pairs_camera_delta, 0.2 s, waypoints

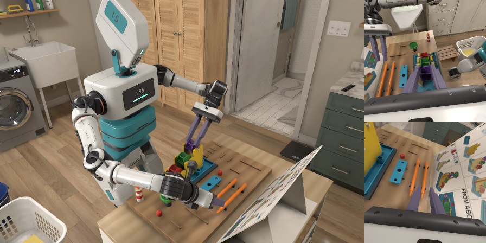R 128 287 961, 60 37 71, 71 16 -69, 26. L 43 85 1141, -46 89 -7, -73 -33 60, 35. Camera 832, -3 -86 -51

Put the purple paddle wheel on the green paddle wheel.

R: position x=+2 y=+5 z=+4 | L: position x=+1 y=+0 z=+0 rotation rx=+0.1 ry=+0.1 rz=+0.1 grip=+13
